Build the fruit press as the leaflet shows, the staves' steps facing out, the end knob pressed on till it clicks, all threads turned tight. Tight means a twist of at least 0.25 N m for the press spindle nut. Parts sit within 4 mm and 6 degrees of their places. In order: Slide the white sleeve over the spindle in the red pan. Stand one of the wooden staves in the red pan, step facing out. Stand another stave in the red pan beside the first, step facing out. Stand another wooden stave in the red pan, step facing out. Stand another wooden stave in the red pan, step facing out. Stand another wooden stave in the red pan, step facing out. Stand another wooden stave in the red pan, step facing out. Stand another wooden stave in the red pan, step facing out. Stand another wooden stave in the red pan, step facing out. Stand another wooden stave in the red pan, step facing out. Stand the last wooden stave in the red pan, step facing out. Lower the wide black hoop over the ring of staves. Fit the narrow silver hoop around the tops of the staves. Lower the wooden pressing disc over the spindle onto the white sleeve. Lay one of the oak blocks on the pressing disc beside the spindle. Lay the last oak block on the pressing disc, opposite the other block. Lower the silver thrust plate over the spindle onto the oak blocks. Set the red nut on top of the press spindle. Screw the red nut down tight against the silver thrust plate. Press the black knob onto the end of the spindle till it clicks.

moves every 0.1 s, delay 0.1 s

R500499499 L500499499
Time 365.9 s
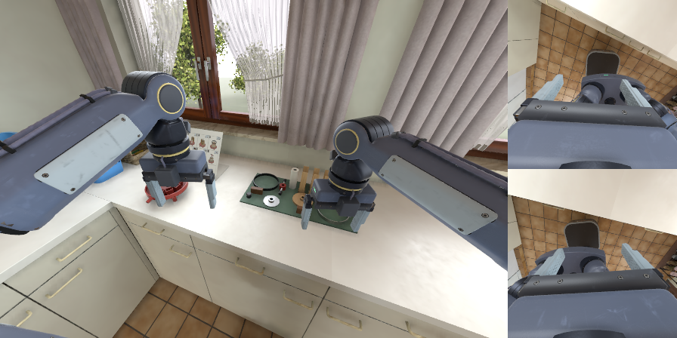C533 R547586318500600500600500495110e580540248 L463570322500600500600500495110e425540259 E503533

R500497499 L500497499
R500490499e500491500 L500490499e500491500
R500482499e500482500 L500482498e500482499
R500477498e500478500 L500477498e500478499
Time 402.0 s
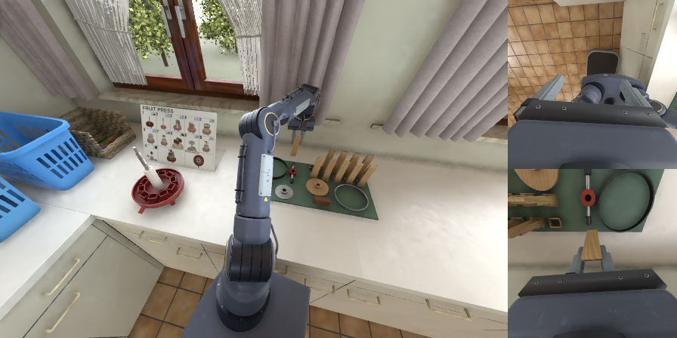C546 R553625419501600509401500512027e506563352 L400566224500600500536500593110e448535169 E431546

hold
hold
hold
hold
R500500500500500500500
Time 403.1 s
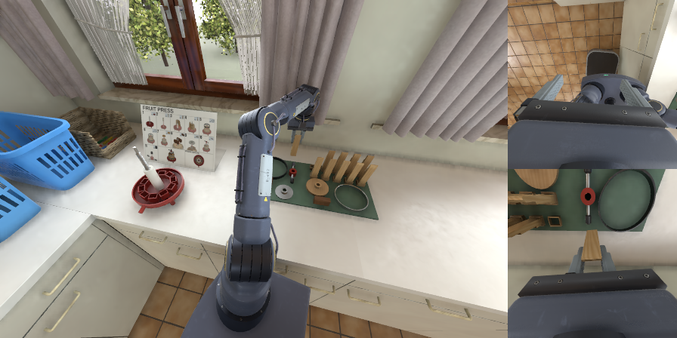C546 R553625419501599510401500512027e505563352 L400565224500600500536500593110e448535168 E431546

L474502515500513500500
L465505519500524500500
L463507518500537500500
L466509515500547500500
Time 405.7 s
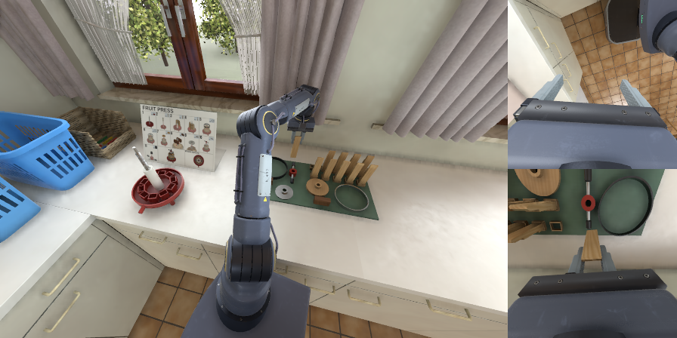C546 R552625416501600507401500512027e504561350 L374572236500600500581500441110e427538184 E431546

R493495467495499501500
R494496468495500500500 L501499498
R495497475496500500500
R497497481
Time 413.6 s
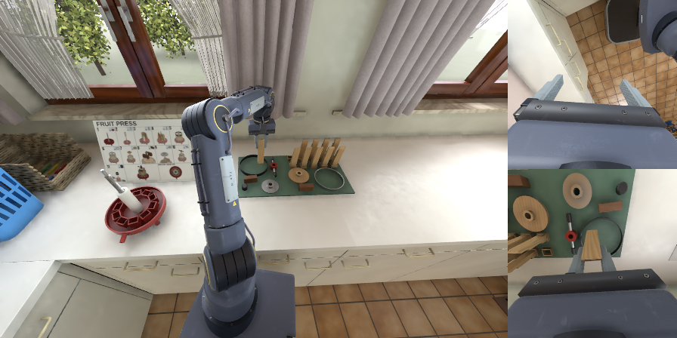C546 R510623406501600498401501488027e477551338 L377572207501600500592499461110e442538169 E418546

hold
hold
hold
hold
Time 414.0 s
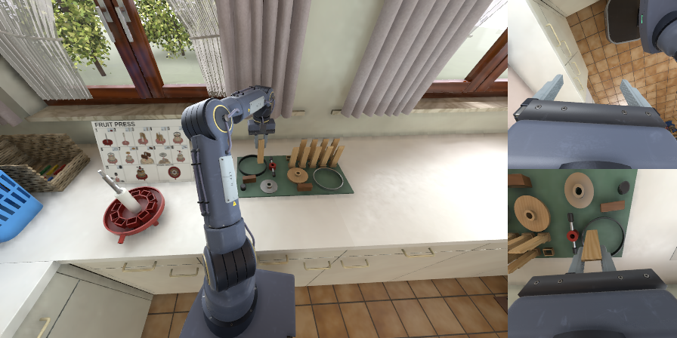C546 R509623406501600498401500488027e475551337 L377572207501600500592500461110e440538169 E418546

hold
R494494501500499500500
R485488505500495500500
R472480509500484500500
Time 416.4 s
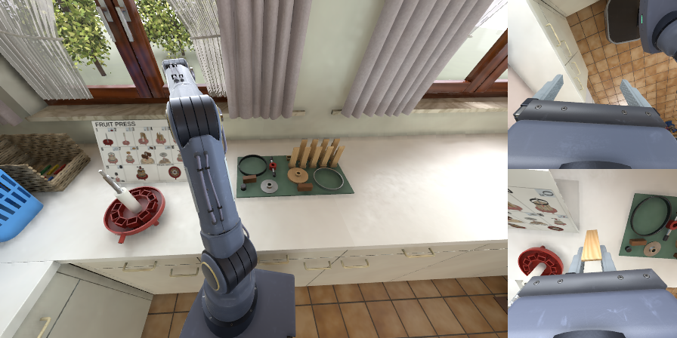C546 R441601399500600501598500520027e472544327 L377572207500600500592500461110e440538169 E418546

R485500490500476500500
R472500483500455500500
R465500479500445500500
R464501478500445500500
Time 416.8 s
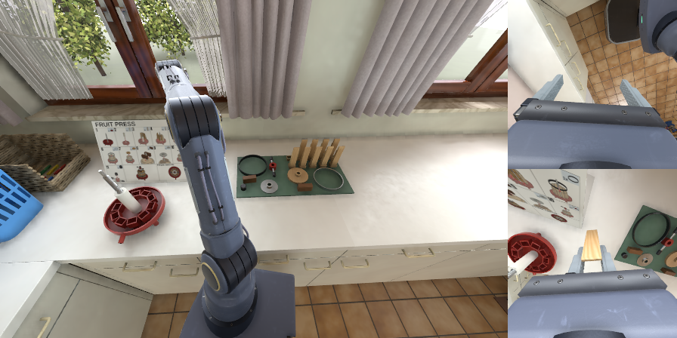C546 R434601396500600501586500552027e471544326 L377572207500600500592500461110e440538169 E418546

R463502477500444500500
R463502477500444500500
R463503476500445500500
R462504475500444500500
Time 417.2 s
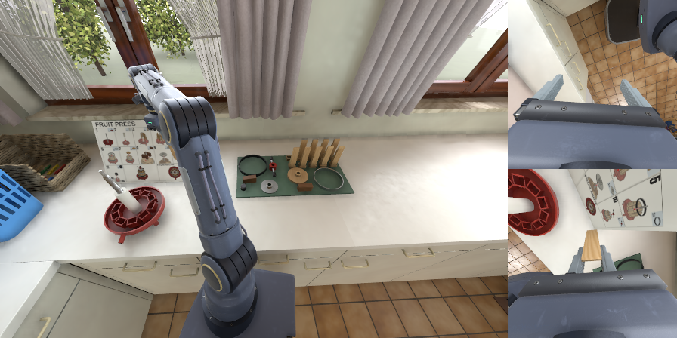C546 R418602387500600500520500598027e468544326 L377572207500600500592500461110e440538169 E418546

R461505475500444500500
R461505475500445501500
R462506475500446501500
R462507475500446500500
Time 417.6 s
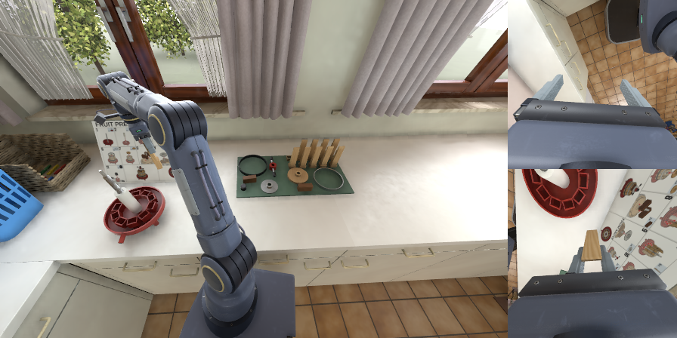C546 R401605377500600500441500581027e462547327 L377572207500600500592500461110e441538169 E418546

R460508474500445500500
R460509475500445500500
R460510476500445501500
R460511477500445501500
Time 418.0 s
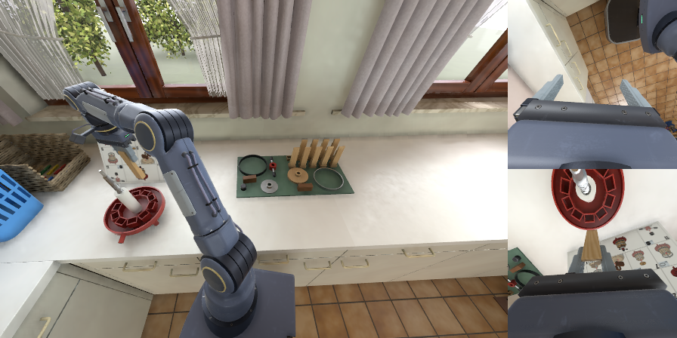C546 R384609366501600500401501513027e452552329 L377572207500600500592500461110e441538169 E418546

R460512479500446501500
R462512481500448501500
R470511485501456501500
R481510490501468500500
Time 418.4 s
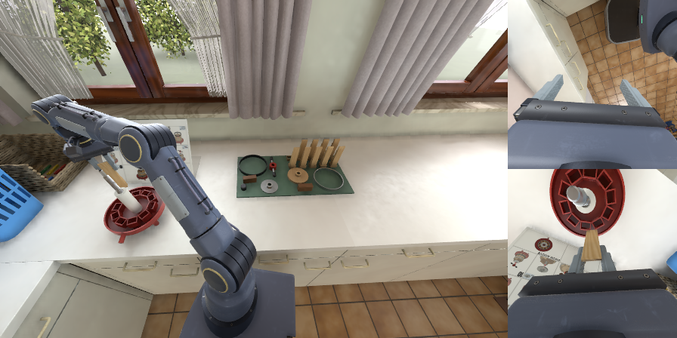C546 R366614358500600499421500438027e439562329 L377572207500600500592500461110e441538169 E418546

R496509491500482500500
R508510491500493501500
R513510491500498501500
R513510492
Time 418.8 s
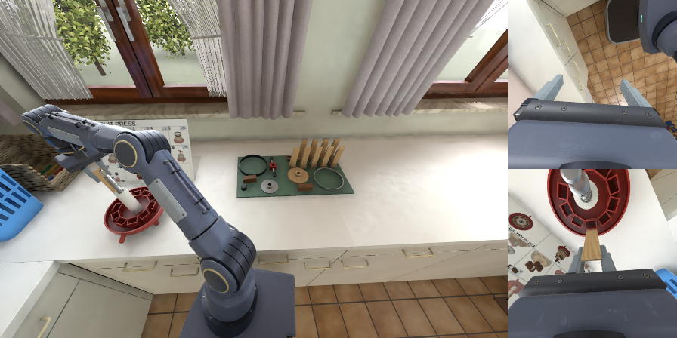C546 R363619354500600500444500417027e438563329 L377572207500600500592500461110e441538169 E418546

R507508495
R503506498
R501503499
hold
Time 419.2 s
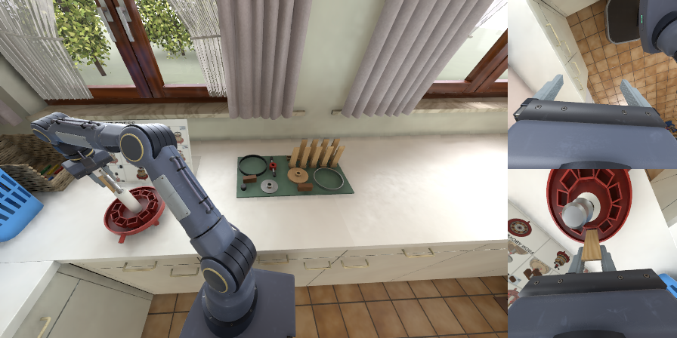C546 R366623352500600500445500417027e441560329 L377572207500600500592500461110e441538169 E418546

hold
hold
R502499500
R502500500
R502503499
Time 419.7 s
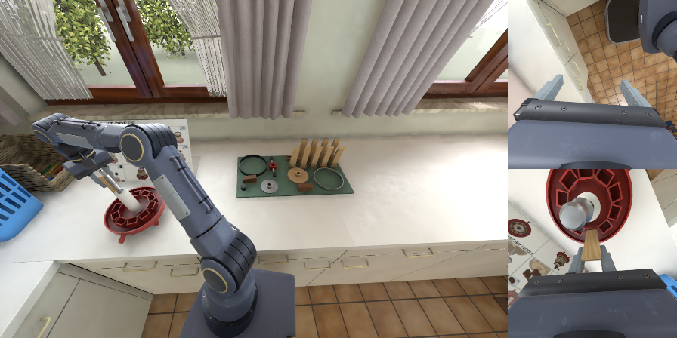C546 R366623352500600500445500417027e441560329 L377572207500600500592500461110e441538169 E418546

R502507499
R502511499
R501514499
R501512499
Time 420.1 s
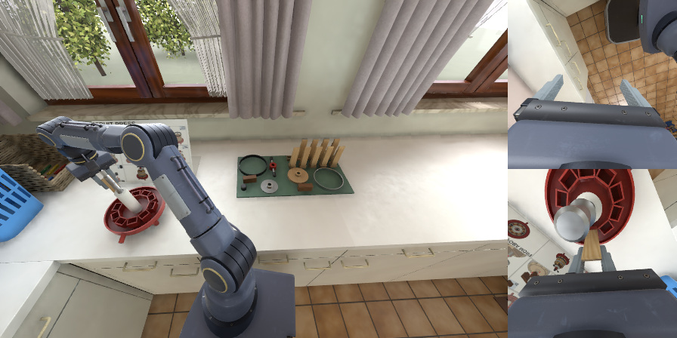C546 R366626352500600500445500417027e442560330 L377572207500600500592500461110e441538169 E418546

R501509500
hold
R501501499
R501499499
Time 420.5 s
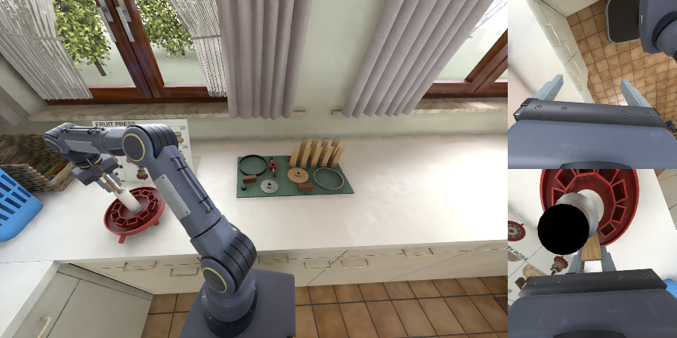C546 R366631352500600500445500417027e441561331 L377572207500600500592500461110e441538169 E418546

hold
R501499499500500500510
R501499499500500500506
hold
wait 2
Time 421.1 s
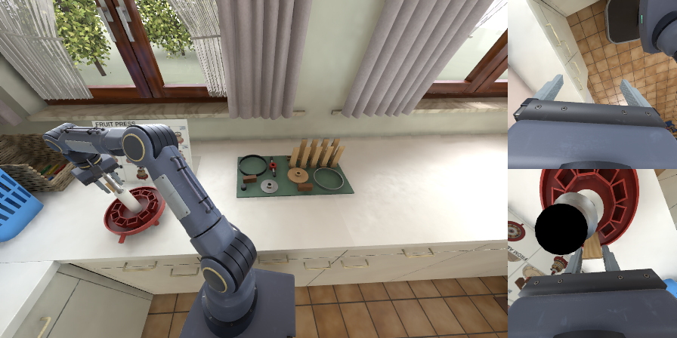C546 R366631352500600500445500417037e441561331 L377572207500600500592500461110e441538169 E418546

hold
hold
hold
R497493502
R492488506500500500509
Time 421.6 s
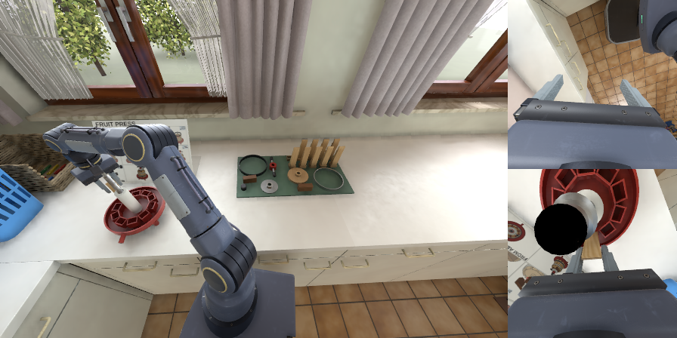C546 R366631352500600500445500417033e441561331 L377572207500600500592500461110e441538169 E418546

R491486507500502500500
R495486509500505500500
R507487512500516500500
R520489517500528500500
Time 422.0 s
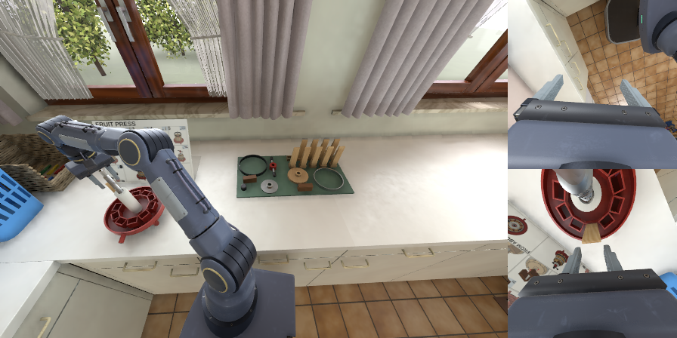C546 R363626355500600500442500419042e437564330 L377572207500600500592500461110e441538169 E418546

R531490522501540500500
R538490525500547500500
R542491526500551500500
R543492526500552500500
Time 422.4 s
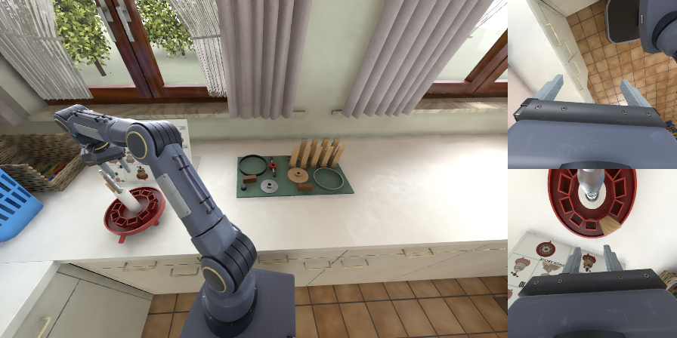C546 R374622364500600500408500460042e445559331 L377572207500600500592500461110e441538169 E418546

R543494524500551500500
R545494525500553500500
R545495524500553499500
R543496523500551499500
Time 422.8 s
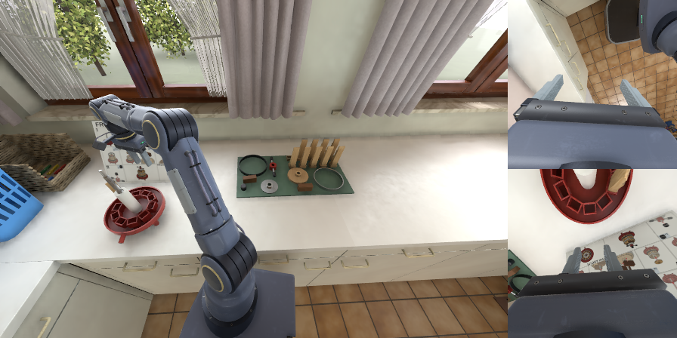C546 R392619376499600500407499537042e457552331 L377572207501600500592500461110e441538169 E418546

R544497522500551500500
R545497521500551500500
R546497521500552500500
R545498521500552500500
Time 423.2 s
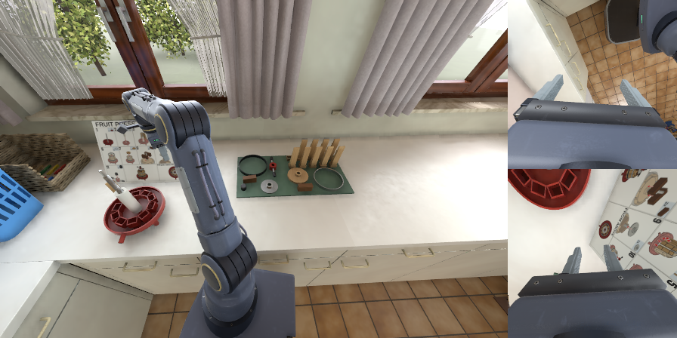C546 R411618386500600500459500591042e465547329 L377572207501600500592500461110e440538169 E418546

R546498520500552499500
R547499519500551499500
R547499519500552500500
R545499517500549500500
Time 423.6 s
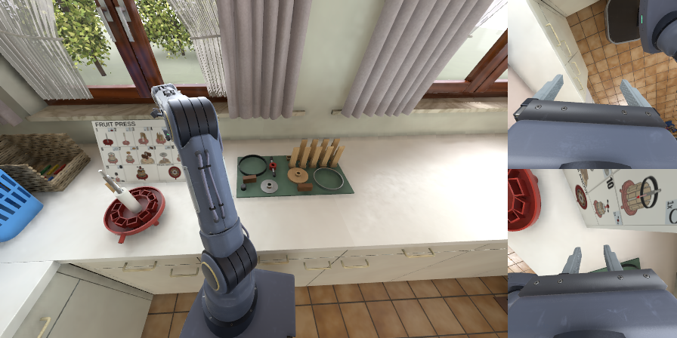C546 R430618394500600500533500594042e470545328 L377572207500600500592500461110e440538169 E418546

R528499510500530500500
R511499503501512500500
hold
hold
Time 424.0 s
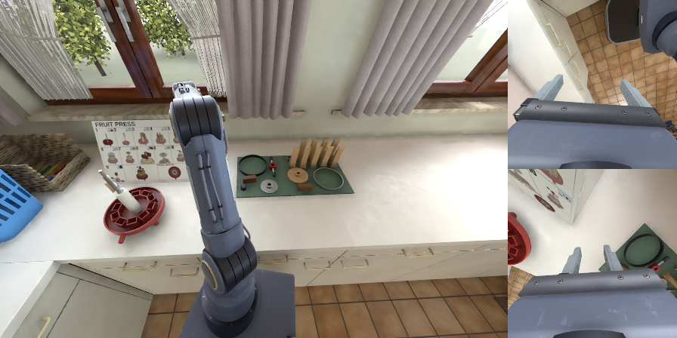C546 R442618400500600500573500568042e472545328 L377572207500600500592500461110e440538169 E418546

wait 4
R501499498
hold
hold
hold
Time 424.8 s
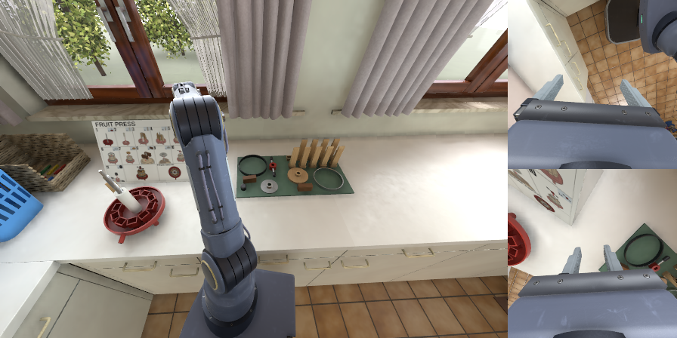C546 R442618399500600500573500569042e473545328 L377572207500600500592500461110e440538169 E418546

R520499506500521500500
R540500514500542500500
R550501517500552500500
R549501515500552500500
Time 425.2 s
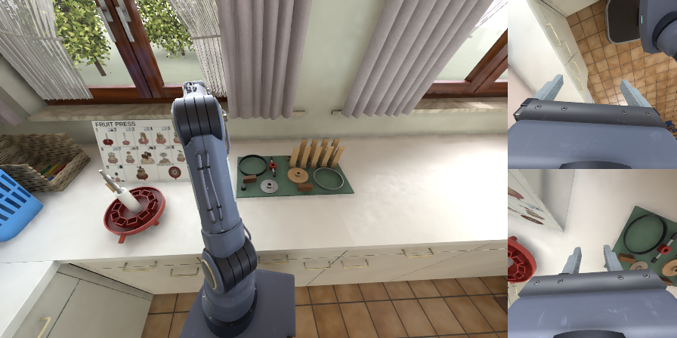C546 R453618403500600500593500536042e474545329 L377572207500600500592500461110e440538169 E418546

R549501514500552500500
R549500514500552500500
R550501513500552500500
R550501511501552500500
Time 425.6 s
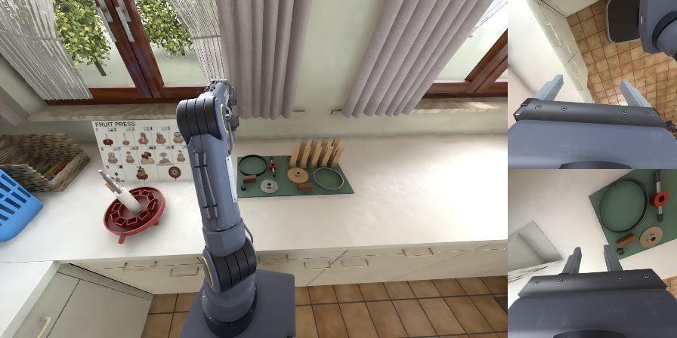C546 R473619410500600500591500459042e475547332 L377572207500600500592500461110e440538169 E418546

R550501510501551500500
R550501509500550500500
R552502508500552500500
R550501507500550500500
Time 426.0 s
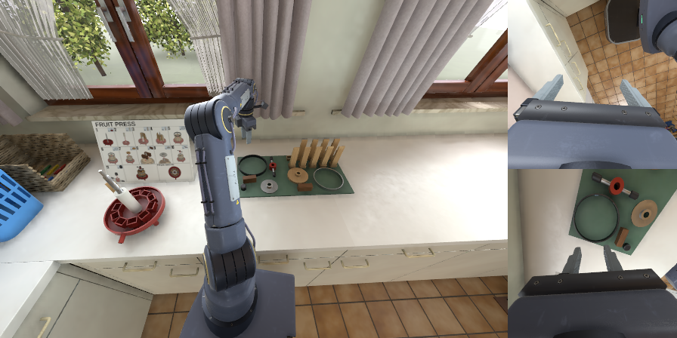C546 R495620415500600500538500407042e476552338 L377572207500600500592500461110e440538169 E418546

R552500505500551499500
R552501504501551499500
R552501502501551500500
R553500500501550500500
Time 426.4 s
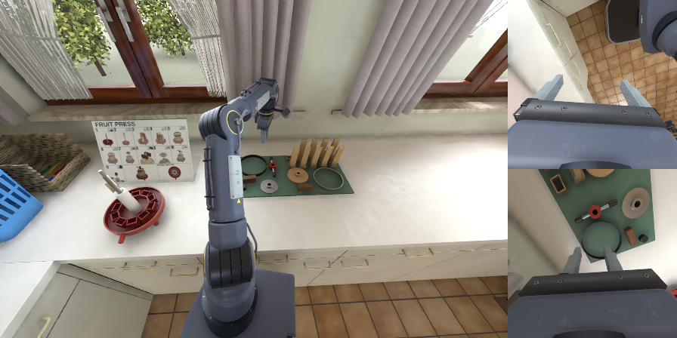C546 R517621417500600500463500407042e481559346 L377572207500600500592500461110e440538169 E418546

R553499499500550500500
R553499497500549500500
R552500494500547500500
R547500491501543500500
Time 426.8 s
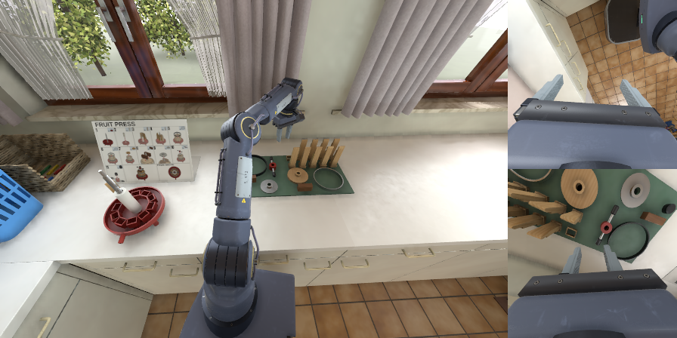C546 R539621417500600499410500456042e492568353 L377572207500600500592500461110e440538169 E418546

R534501492501531500500
R521503494500519499500
R509508497500508499500
R503510498
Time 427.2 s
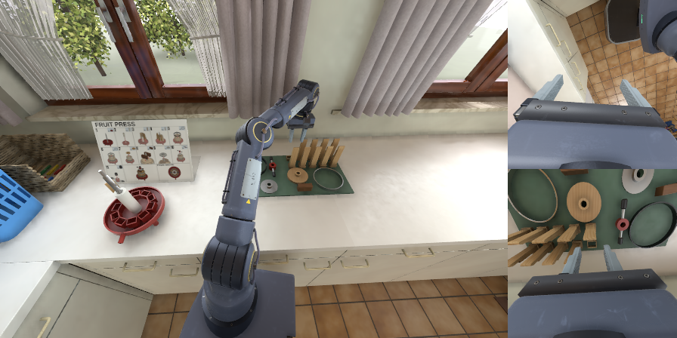C546 R551622414500600500400500495042e501573355 L376572207500600500592500461110e440538169 E418546

R500506498
R500501499
hold
hold
R501508499
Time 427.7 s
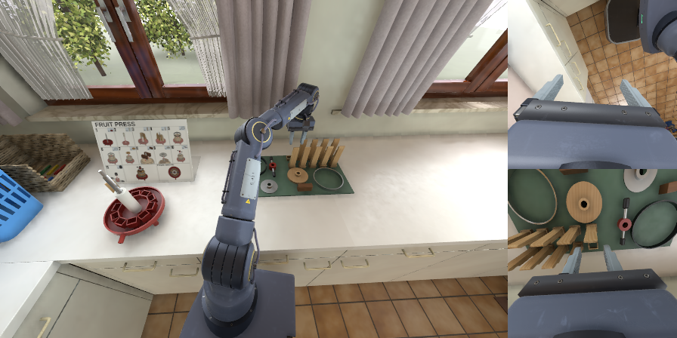C546 R552624414500600500400500495042e501573355 L376572207500600500592500461110e440538169 E418546

R502518499500499500500
R502528499500498501500
R501532499
R500526499500499500500
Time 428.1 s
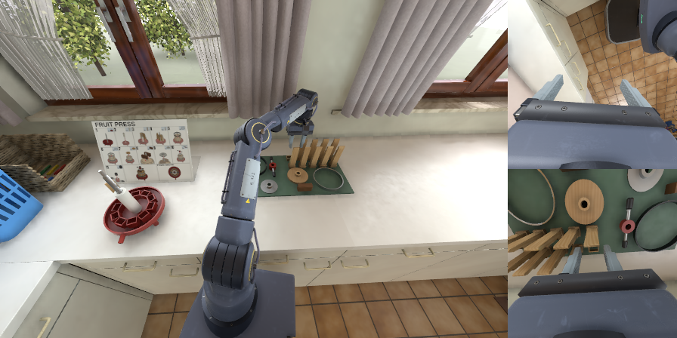C546 R552632414500600500400500494042e500575356 L377572207500600500592500461110e440538169 E418546

R500517499
R501508498
hold
hold
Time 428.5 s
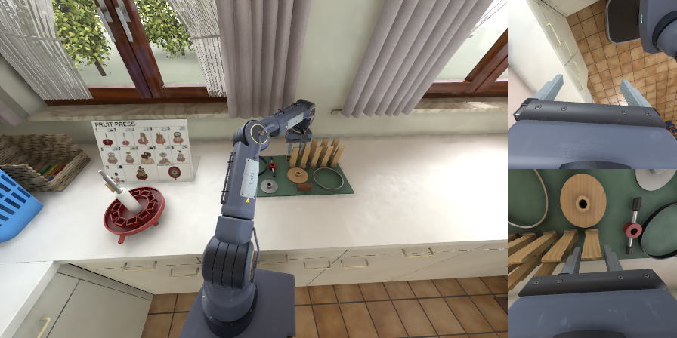C546 R552640414500600499400500493042e499577357 L376572207500600500592500461110e440538169 E418546

R500499499501500500460
R500499499501500500460
R500499499500500500460
R501499499500500500465
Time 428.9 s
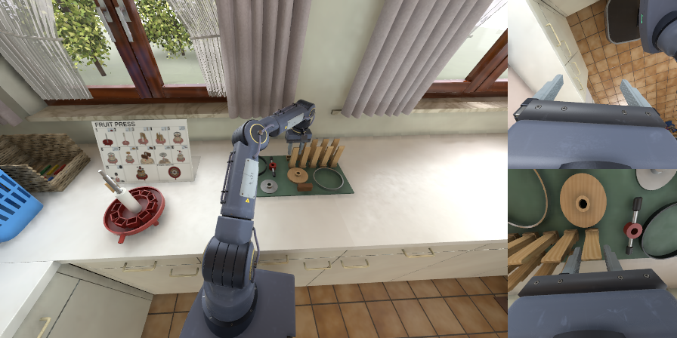C546 R552640414500600500400500493035e498576357 L376572207500600500592500461110e440538169 E418546

hold
hold
hold
hold
R500491499
